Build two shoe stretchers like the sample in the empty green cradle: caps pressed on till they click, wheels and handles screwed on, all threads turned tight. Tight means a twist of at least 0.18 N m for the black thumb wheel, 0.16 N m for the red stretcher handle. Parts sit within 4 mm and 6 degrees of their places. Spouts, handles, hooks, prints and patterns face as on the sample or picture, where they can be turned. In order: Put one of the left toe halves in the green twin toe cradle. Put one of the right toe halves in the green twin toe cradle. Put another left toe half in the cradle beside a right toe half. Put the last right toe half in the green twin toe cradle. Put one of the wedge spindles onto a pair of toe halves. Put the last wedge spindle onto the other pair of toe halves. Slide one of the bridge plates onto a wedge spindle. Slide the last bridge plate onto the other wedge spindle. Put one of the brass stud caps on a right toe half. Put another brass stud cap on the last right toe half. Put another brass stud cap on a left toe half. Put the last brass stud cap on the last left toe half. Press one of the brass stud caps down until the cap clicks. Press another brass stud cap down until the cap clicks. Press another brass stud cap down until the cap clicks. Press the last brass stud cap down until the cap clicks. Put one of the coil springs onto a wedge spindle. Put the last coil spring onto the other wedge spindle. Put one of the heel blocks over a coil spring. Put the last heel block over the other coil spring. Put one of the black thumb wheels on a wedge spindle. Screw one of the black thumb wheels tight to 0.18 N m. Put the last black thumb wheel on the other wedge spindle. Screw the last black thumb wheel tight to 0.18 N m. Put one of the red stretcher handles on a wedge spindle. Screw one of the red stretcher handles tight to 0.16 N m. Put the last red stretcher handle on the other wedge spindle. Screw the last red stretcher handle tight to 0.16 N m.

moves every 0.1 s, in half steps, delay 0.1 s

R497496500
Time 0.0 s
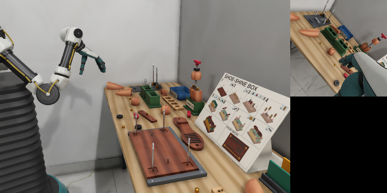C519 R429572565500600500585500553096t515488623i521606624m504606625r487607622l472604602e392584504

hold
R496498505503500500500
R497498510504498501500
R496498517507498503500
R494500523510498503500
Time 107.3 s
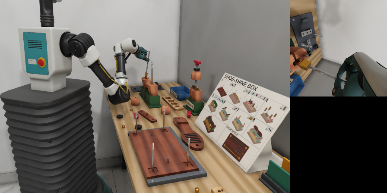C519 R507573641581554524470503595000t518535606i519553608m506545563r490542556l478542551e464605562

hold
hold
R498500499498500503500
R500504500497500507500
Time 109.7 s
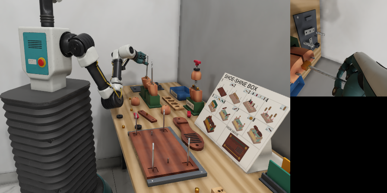C519 R505579640587543525471503596000t517535606i519553608m506545563r490542556l478542551e452612556

R491512498502500491500
R496510499
hold
hold
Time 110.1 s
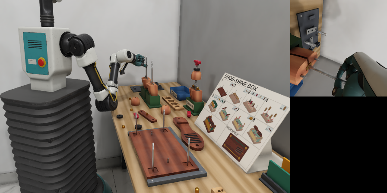C519 R504582640588540526471503596000t518535606i519553608m506545563r490542556l478542551e447614555

hold
Rt500503498i501497498
Rt501500500i500499500
Rt500498500i500502500
Rt500495500i499505500
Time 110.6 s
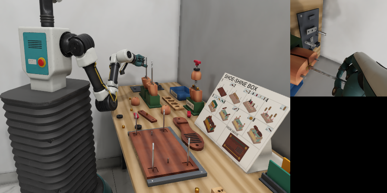C519 R504582640588540526471503596000t518535606i519553608m506545563r490542556l478542551e448614555

R497498500t499490500i498513500m500499503r500499502l500499501
Rt499493500m500499507r500497503l501498505
Rt500498500i499507500m500498507r500499506l500499504
R497496498t500501500m500500506r500499504l501498504
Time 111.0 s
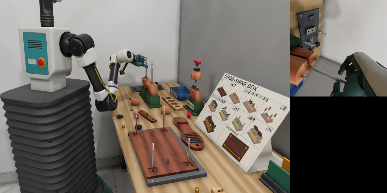C519 R504582640588540526471503596013t517526606i518565608m506544568r490540559l479540554e447614555

R493494497m500500504r500500503l500499504
R484490495m500500503r500500502l500499504
R471482492m500500502r500500502
R458472489r500500502
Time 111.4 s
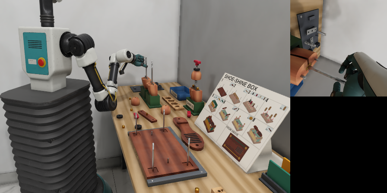C519 R502581639588540525471503596012t517528606i518566608m506543573r490540563l478539558e443614557

R456470488r500500502l501500501
R463478491r500500502
R479486494
R491492495
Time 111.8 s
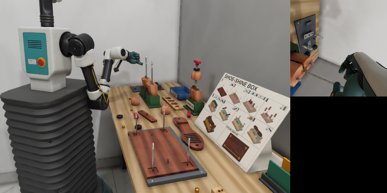C519 R495576637588540526471503596012t517528606i518566608m506543574r490540566l479539560e432615565

hold
hold
hold
hold
hold
